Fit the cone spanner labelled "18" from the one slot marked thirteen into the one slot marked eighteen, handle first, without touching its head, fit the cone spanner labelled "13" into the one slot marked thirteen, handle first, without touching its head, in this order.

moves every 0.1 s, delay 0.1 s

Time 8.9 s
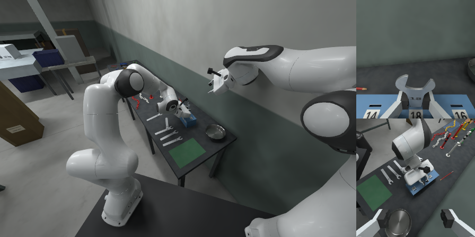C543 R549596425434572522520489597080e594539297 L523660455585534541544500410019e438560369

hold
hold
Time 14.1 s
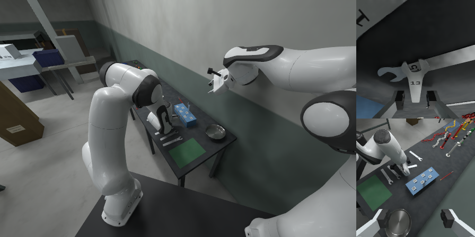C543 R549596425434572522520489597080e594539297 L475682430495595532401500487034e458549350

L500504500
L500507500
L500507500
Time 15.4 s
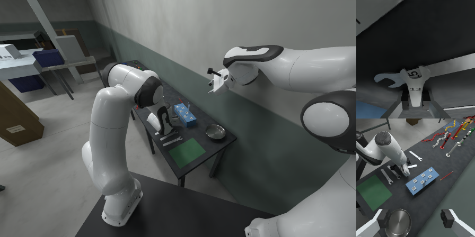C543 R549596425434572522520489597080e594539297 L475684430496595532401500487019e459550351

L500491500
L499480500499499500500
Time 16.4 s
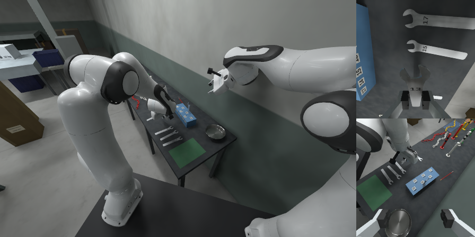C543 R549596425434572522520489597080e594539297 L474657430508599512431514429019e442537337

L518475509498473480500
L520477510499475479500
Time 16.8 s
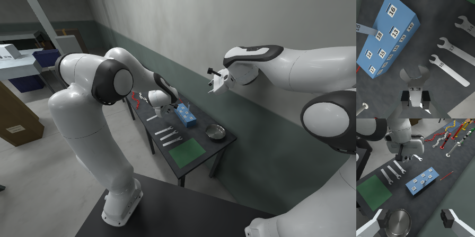C543 R549596425434572522520489597080e594539297 L482647434533593518471528408019e440535334

L523487509498478478500
L525490508497479478500
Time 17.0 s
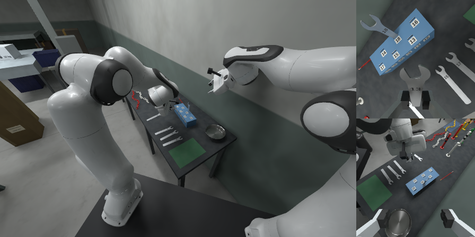C543 R549596425434572522520489597080e594539297 L487644436545586523492530405019e441536334

L527491506496482477500
L529491505496485476500
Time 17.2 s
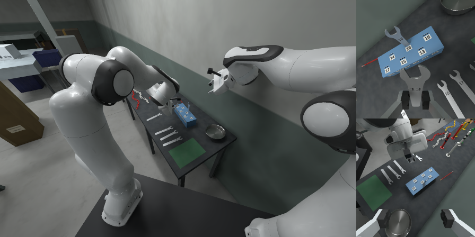C543 R549596425434572522520489597080e594539297 L493642438555578528511527404019e442536335

L531489505496487475500
L533487505497489474500
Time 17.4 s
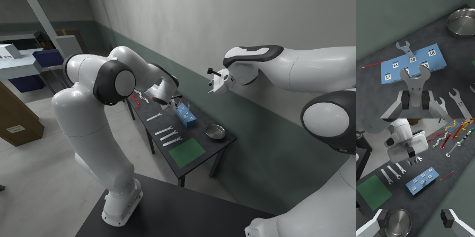C543 R549596425434572522520489597080e594539297 L500640439566568533526521406019e443537336

L534485504497491474500
L532484504498493475500
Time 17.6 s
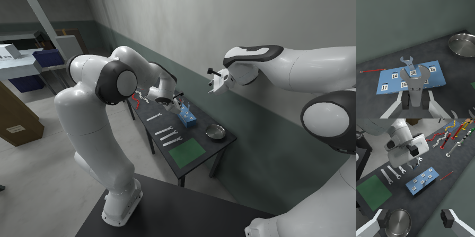C543 R549596425434572522520489597080e594539297 L507637440575555537536513408019e443537338

L526486504499495479500
L519488504499497484500
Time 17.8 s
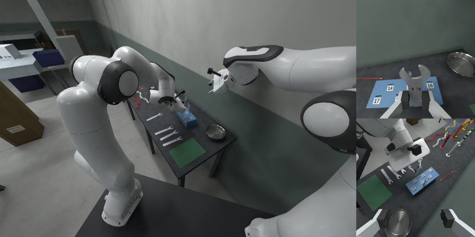C543 R549596425434572522520489597080e594539297 L514634441581543540542506409019e444538339

L512493502499499490500
L506497500499500494500
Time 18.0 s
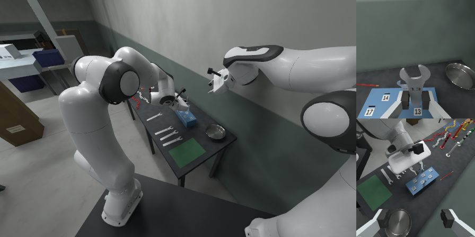C543 R549596425434572522520489597080e594539297 L517632441584536541543501410019e444538340

hold
hold
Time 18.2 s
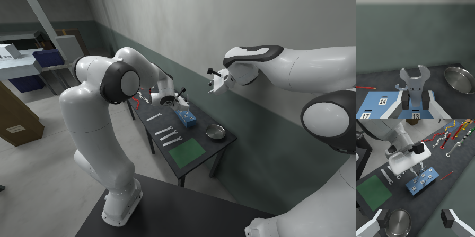C543 R549596425434572522520489597080e594539297 L517632441585534541543500410019e444539340

L500500500
hold
L500501500
L500505500
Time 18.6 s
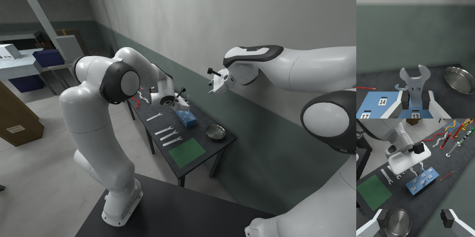C543 R549596425434572522520489597080e594539297 L517632441585534540543500410019e444539340

L499511500
L498515499
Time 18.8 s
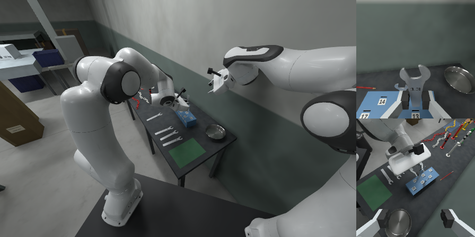C543 R549596425434572522520489597080e594539297 L517634441585535540543500410019e445539341

L498517499
L499516499
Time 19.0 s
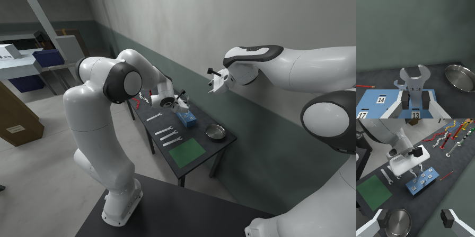C543 R549596425434572522520489597080e594539297 L517638441585534540543500410019e445540343

L500513500
L499509500
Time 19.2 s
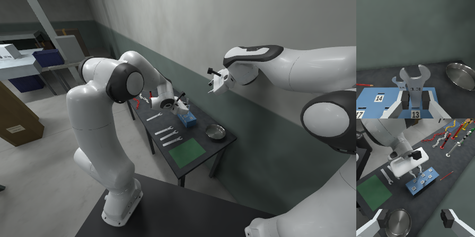C543 R549596425434572522520489597080e594539297 L517641441585534540543500410019e446541344

L500507500
L500504500
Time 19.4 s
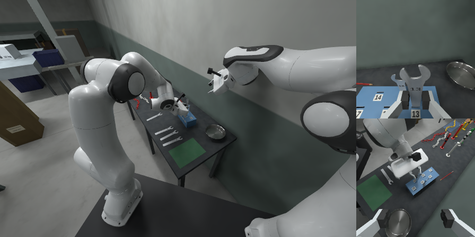C543 R549596425434572522520489597080e594539297 L516642441585534540543500410019e446542345

hold
hold
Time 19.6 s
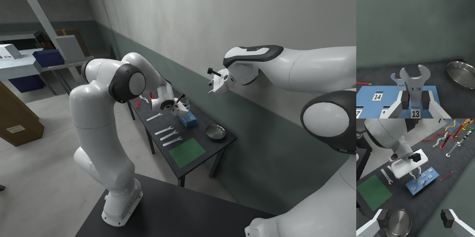C543 R549596425434572522520489597080e594539297 L516643441585534540543500410019e447542345

L500501500
hold
L500500500
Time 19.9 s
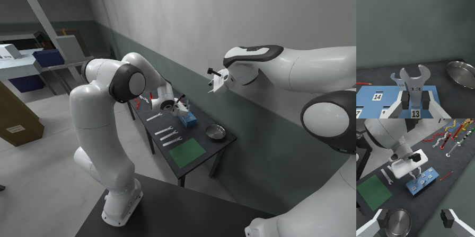C543 R549596425434572522520489597080e594539297 L517643441585534540543500410019e447542346

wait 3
L500503500
L500506500
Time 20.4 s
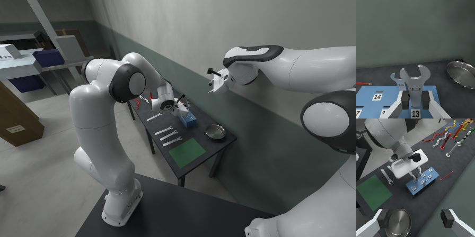C543 R549596425434572522520489597080e594539297 L517643441585534540543500410019e447542346

L500513500
L499519500
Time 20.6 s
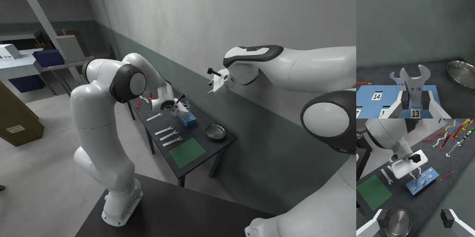C543 R549596425434572522520489597080e594539297 L517645441585534540543500410019e447543347

L499524500
L500525500
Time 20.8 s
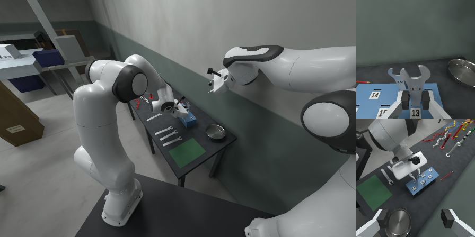C543 R549596425434572522520489597080e594539297 L516650441585535540543500410019e448545350

L500522500
L500517500500499500500
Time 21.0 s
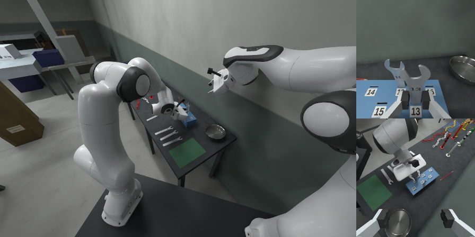C543 R549596425434572522520489597080e594539297 L517655441585535540543500410019e450548353

L499510500
L500505500
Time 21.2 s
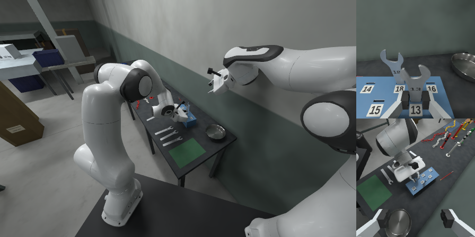C543 R549596425434572522520489597080e594539297 L516658441584534541544500410019e450549354

hold
hold
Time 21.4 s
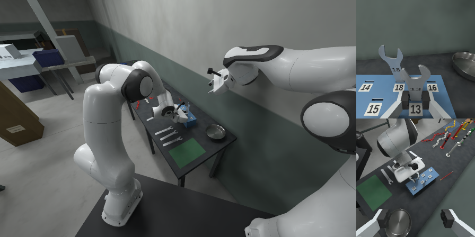C543 R549596425434572522520489597080e594539297 L516659441584534541544500410019e450549354

L500500500
hold
L500500500500500500515
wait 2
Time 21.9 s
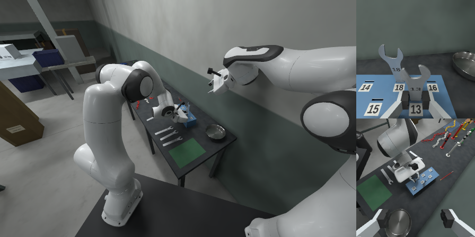C543 R549596425434572522520489597080e594539297 L516659441584534541544500410019e450549354

hold
L498500499
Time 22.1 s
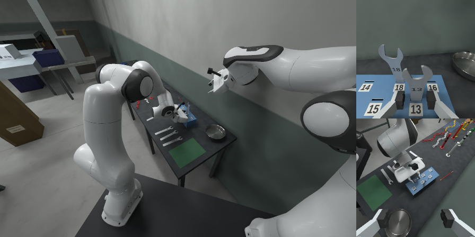C543 R549596425434572522520489597080e594539297 L516659441584534541544500410034e450549354

L489496495
L479490490500500500506
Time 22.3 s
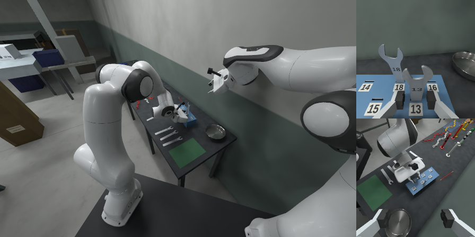C543 R549596425434572522520489597080e594539297 L516659440584534541544500410034e449548353

L470482486498500504500
L467475484496501508510
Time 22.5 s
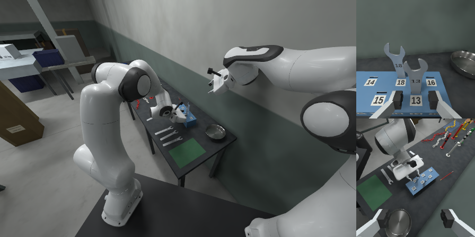C543 R549596425434572522520489597080e594539297 L510656438584535541544500410040e446544349

L470468485494501512500
L475468488493500515505
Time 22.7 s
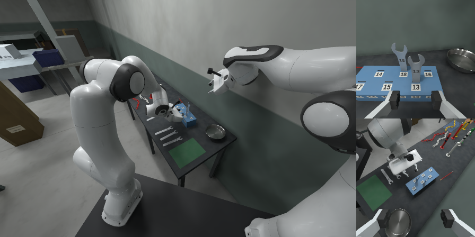C543 R549596425434572522520489597080e594539297 L502650434582542539544500410050e442538341

L482472491494500514500
R500500500 L486479493495500511500
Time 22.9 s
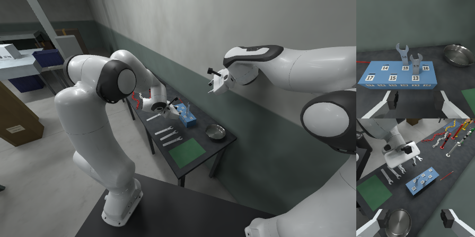C543 R549596425434572521520489597080e594539297 L497643432576553537544500410055e439535333

L492488496496500507500
L497494498498500504500
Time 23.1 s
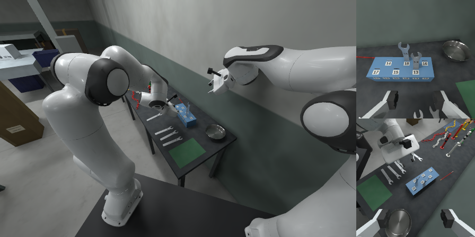C543 R549596425434572521520489597080e594539297 L495639431572559535544500410055e438534330

hold
L500499500
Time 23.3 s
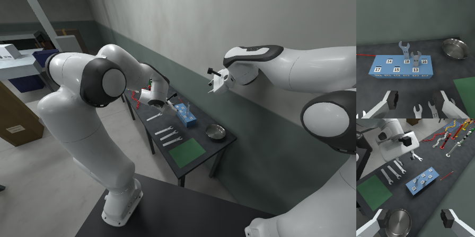C543 R549596425434572522520489597080e594539297 L494638430571561535544500410055e438534329

hold
hold
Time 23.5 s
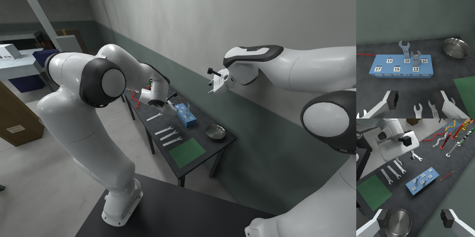C543 R549596425434572522520489597080e594539297 L494638430571561535544500410055e438533329

hold
hold
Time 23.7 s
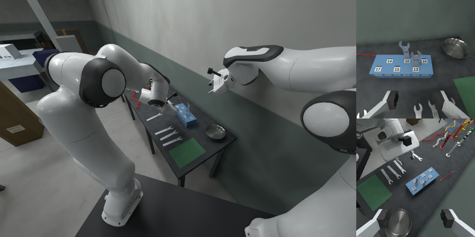C543 R549596425434572522520489597080e594539297 L494638430571561535544500410055e438533329

hold
hold
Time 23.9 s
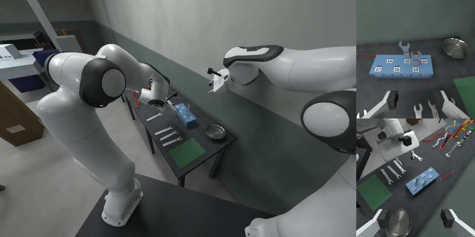C543 R549596425434572522520489597080e594539297 L494638430571561535544500410055e438533329

hold
hold
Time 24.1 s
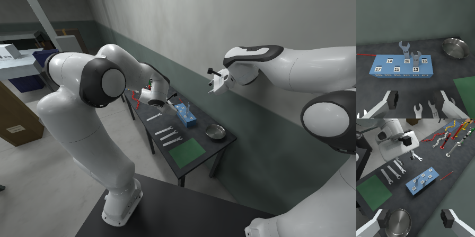C543 R549596425434572522520489597080e594539297 L494638430571561535544500410055e438534329

hold
hold
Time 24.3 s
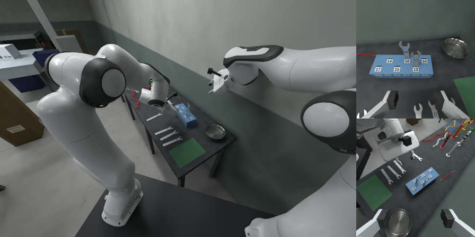C543 R549596425434572522520489597080e594539297 L494638430571561535544500410055e438534329

done
